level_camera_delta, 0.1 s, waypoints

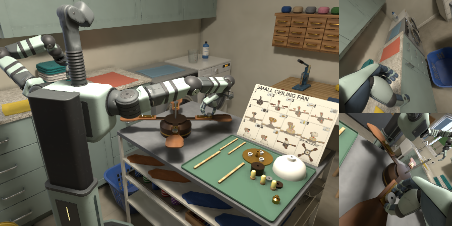R 210 593 1276, 0 100 0, -100 0 -6, 30, tips 13 19 104, 18 62 105, 3 62 105, -11 63 102. L -591 430 1466, 0 100 0, -12 0 -99, 48, tips 13 -9 104, 17 -70 106, 4 -70 105, -10 -71 103. Base. Camera 712, -1 42 91, 100 1 0

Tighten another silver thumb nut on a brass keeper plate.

R499499499500499500495t500502500i500495500m500495500r500494500 L500499499500499499501t500501500i501500499m500499501r500500500 B500500500
